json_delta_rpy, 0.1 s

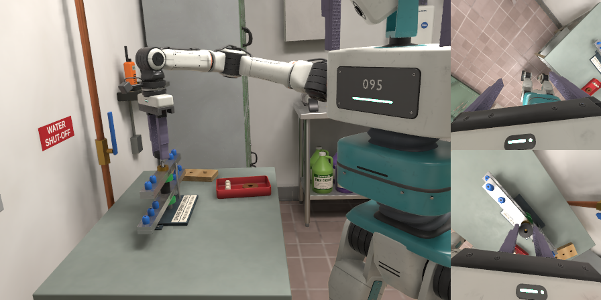R 468 -446 179, 1 0 -100, 11 -99 0, 37. L 381 206 456, 0 -1 -100, 29 -96 1, 128. Base. Camera 787 524 459, -46 -85 -27, -87 49 -6

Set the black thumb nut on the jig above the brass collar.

{"right": {"position": {"x": -0.8, "y": 0.6, "z": -5.6}, "grip": 0.00}}
